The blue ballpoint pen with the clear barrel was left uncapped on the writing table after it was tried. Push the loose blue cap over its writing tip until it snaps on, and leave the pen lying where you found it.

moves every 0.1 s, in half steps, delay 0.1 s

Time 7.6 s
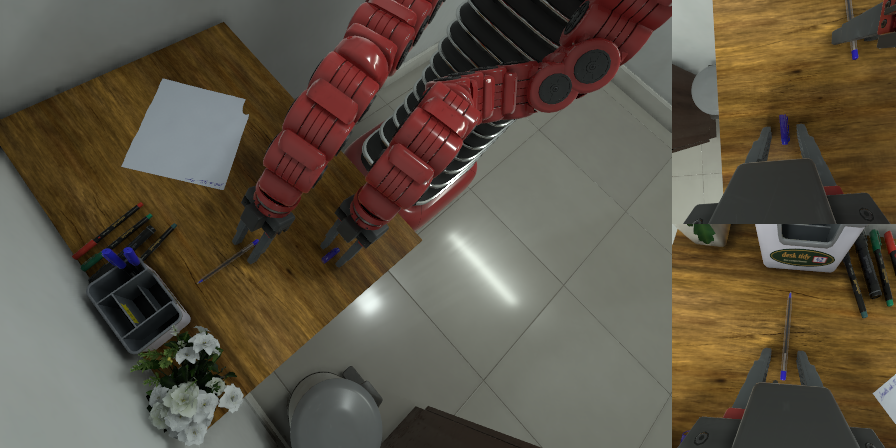C568 R484658293465589469434500575035e533588357 L525658293474594478435500576035e568608348

hold
hold
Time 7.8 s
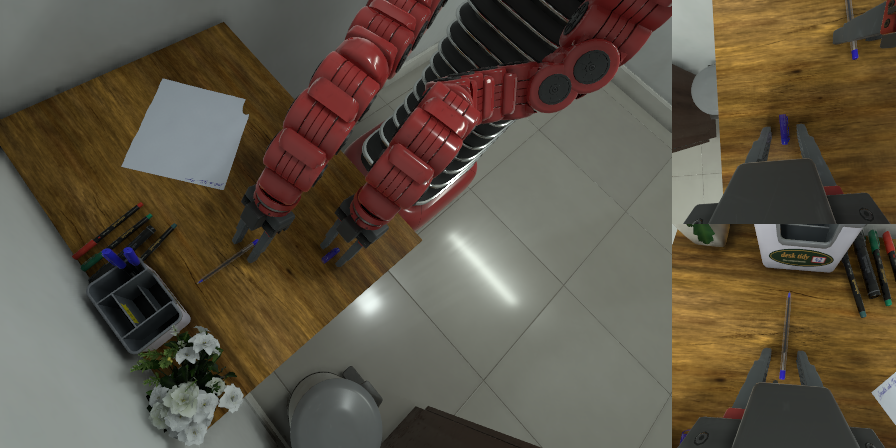C568 R483658293465588469434500575035e533590357 L525658293474594478435500576035e568609348

L501498502
R502498504500500500465 L501498502500500500465
hold
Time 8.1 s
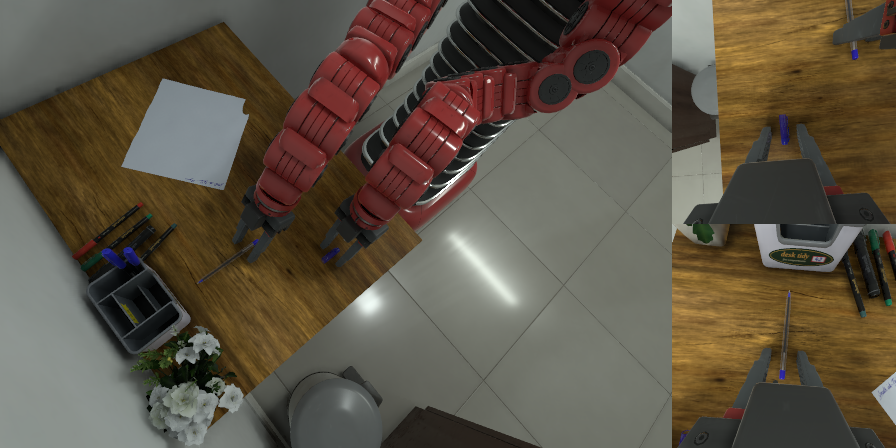C568 R483658293465588469434500575035e533590357 L525658293474594478435500576035e568609348

hold
hold
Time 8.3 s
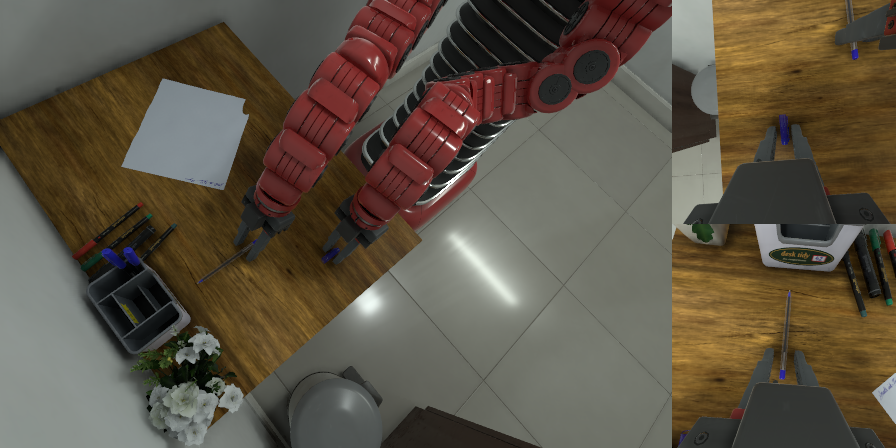C568 R484658293465589469434500575014e533590357 L525658293474594478435500576011e568609348

hold
hold
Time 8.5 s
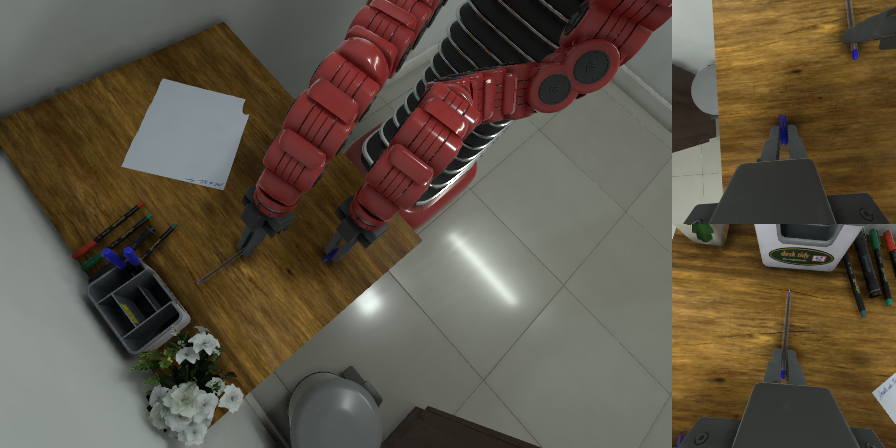C568 R483658293465588469434500575006e533590357 L525658293474594478435500576011e568609348

R502492504 L501494502500502500500
R503480507500494500500 L500482500499506498500
R505470511503486501500 L500470500499514498500
